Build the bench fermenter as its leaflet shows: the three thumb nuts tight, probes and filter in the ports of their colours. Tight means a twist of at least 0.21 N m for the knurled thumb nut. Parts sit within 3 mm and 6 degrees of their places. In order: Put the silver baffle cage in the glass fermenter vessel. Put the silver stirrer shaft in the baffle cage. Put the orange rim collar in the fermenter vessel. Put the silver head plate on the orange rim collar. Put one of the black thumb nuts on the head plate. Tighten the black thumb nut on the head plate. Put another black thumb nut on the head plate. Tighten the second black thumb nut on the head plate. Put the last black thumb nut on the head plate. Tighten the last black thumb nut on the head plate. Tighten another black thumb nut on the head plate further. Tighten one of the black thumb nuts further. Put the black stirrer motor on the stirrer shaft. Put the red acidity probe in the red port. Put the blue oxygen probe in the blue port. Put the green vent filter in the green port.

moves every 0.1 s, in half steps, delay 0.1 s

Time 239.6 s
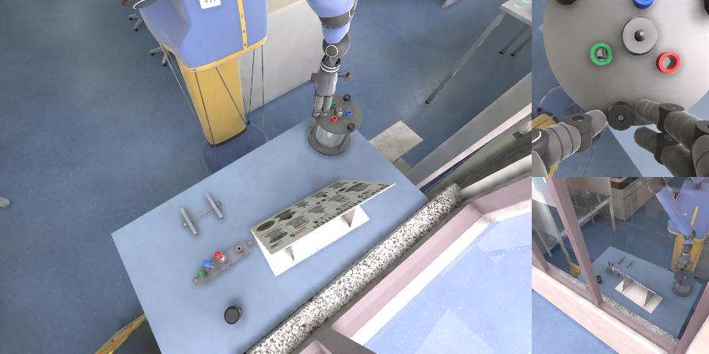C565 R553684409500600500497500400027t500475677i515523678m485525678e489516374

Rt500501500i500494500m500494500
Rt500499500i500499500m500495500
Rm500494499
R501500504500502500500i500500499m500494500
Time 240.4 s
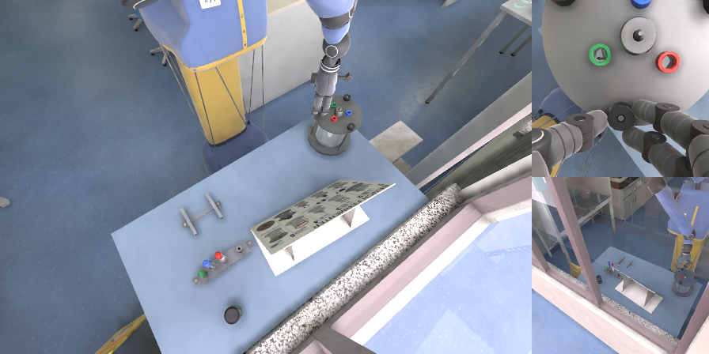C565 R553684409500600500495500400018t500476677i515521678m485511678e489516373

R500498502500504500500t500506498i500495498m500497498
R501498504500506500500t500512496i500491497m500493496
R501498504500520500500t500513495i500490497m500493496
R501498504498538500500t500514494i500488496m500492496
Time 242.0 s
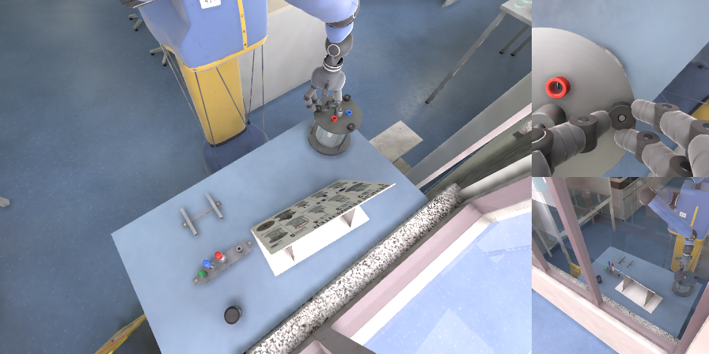C565 R556684410500600500408500540010t500480676i515520678m485505676e486533357

R502496498498600502500e494532477
R502496498500600502500i500477491m500489495
R500496498500600500500e490530477
R498496498498596500500
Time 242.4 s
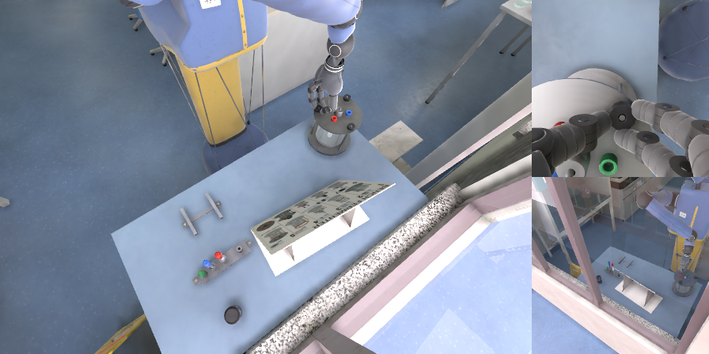C565 R556684409499600501468499595009t500480675i515520678m485503675e484542351

R498496498498590500500
R498496500500574500500i500476490m500492496e493524483
R498496502500542500500
hold
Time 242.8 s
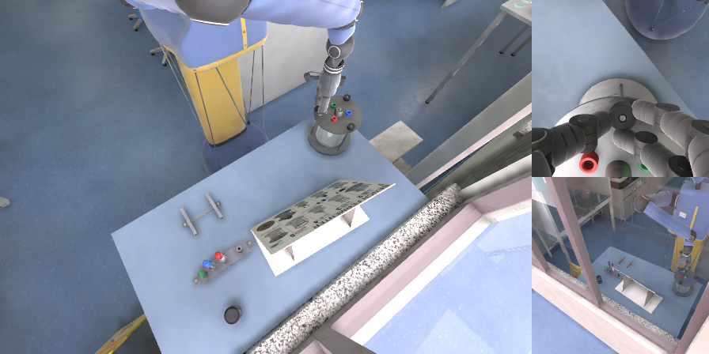C565 R556684408500600500523500597009t500480676i515520678m485503675e483546348

hold
R499496504498530500500
R498496502500556500500
R498496502500542500500m500493497
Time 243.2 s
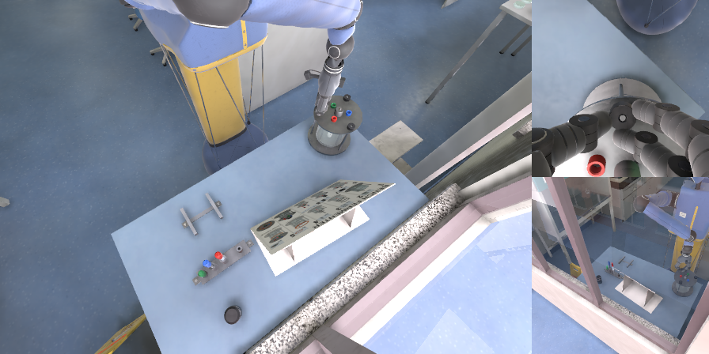C565 R556684408500600500536500593009t500480676i515520678m485503675e483547347

R501496504
Ri500477490
hold
R501496504500506500500
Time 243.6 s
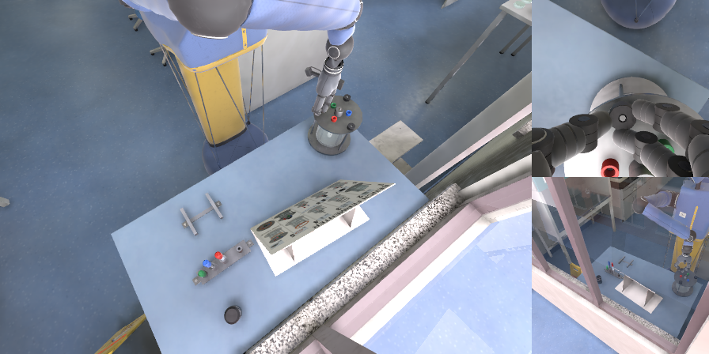C565 R556684407500600500552500586009t500480676i515520678m485503676e483549346

R501496504500520500500i500476489m500494497e498502498
R501496504500536500500
R499496504498556500500i500477490
R498496502498574500500
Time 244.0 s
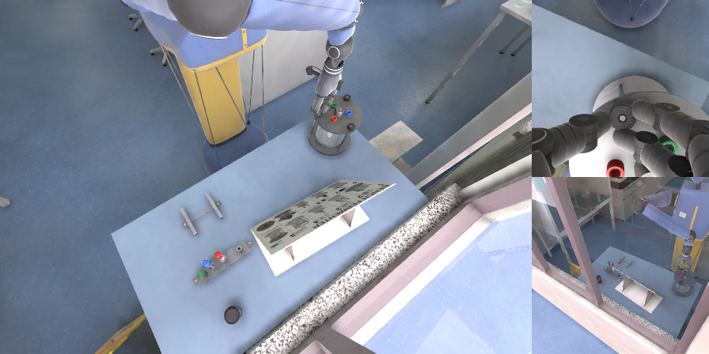C565 R555684407500600500566500575009t500480676i515520678m485503675e482551345

R499496504500582500500e494524487
R501496504500582500500
R500496502500568500500i500475489m500493497
R499496506500548500500
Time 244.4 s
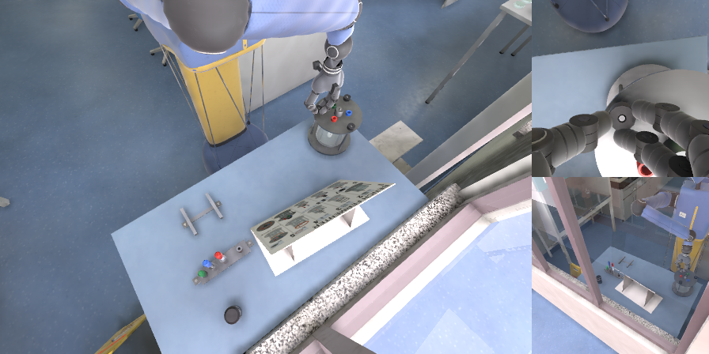C565 R555684407500600500594500534009t500481675i515520678m485503675e481554343

R501496508500526500500i500475489m500498500
hold
hold
R501496508500532500500e500504498
